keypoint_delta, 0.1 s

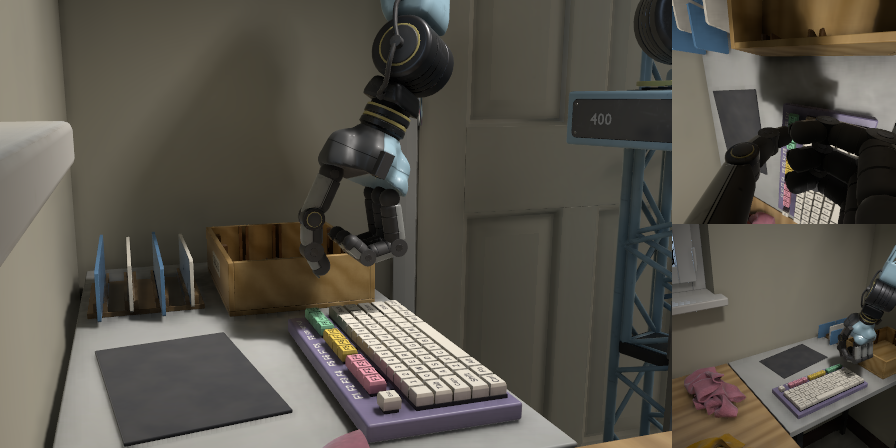R -17 205 856, -41 90 -12, 86 43 26, 0, tips 0 0 176, 30 14 132, 0 14 132, -30 14 132. Base. Camera 306, 0 18 98, 100 0 0

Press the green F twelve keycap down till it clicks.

R516454504t500500500i500500500m500500500r500500500 B500500500
